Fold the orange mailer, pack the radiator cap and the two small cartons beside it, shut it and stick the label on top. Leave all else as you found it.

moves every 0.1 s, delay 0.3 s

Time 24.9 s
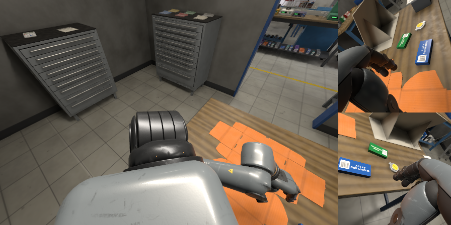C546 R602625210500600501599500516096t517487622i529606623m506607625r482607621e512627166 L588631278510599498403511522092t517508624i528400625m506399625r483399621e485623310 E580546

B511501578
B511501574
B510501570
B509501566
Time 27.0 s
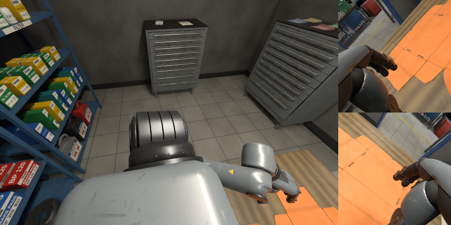C546 R602625209500600501599500516096t517487622i529606623m506607625r482607621e515627167 L588631278511599498403511522092t517508624i528400625m506399625r483399621e483623310 E580546

R500521500e500520500 L500521500e500520500
R500525500e497521499 L500525500e498521500
R500525500e497521499 L500524500e498520500
R500523500e499520499 L500522500e498520500
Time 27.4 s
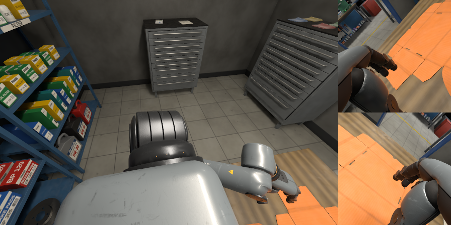C546 R602625209500600501599500516096t517487622i529606623m506607625r482607621e514626167 L588631278511599498403511522092t517508624i528400625m506399625r483399621e483622310 E580546

R500520500e500520500 L500520500e499520500
R500519501e501520501 L500519500e500520500
R500519501e501520501 L500519501e500520500
R500520500e500520500 L500519501e500520500
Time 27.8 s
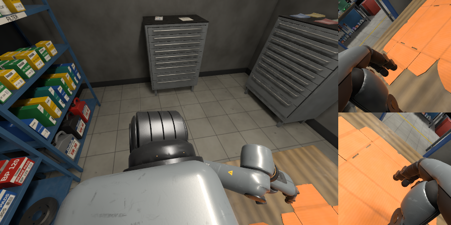C546 R602627209500600501599500516096t517487622i529606623m506607625r482607621e513626166 L588633278511599498403511522092t517508624i528400625m506399625r483399621e482622310 E580546

R500519500e500520500 L500519500e500520500
R500517500e502520500 L500517499e501520500
R500512500e505519502 L500512499e504520501
L500505500
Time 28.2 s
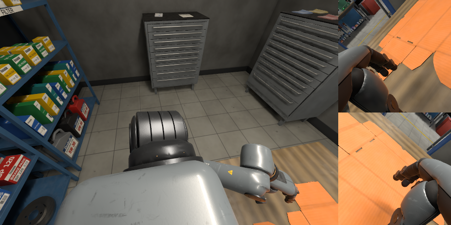C546 R602627210500600501599500516096t517487622i529606623m506607625r482607621e513626166 L588632278511599498403511522092t517508624i528400625m506399625r483399621e482621310 E580546

hold
hold
hold
hold
